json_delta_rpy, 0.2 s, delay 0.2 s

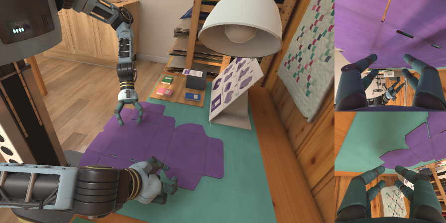R 599 -204 812, 41 65 -64, -75 64 16, 20, tips 19 -18 131, 19 18 131, -19 18 131, -19 -18 131. L 391 62 745, 31 -65 -69, 90 43 0, 54, tips 19 35 131, 19 -35 131, -19 -35 131, -19 35 131. Base. Camera 642 -495 1246, -14 79 -59, 97 22 7

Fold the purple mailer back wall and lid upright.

{"right": {"position": {"x": -0.4, "y": 0.0, "z": 0.3}}, "left": {"position": {"x": -2.2, "y": -1.8, "z": -0.4}, "rotation": {"roll": 3.6, "pitch": -4.6, "yaw": -0.3}}}
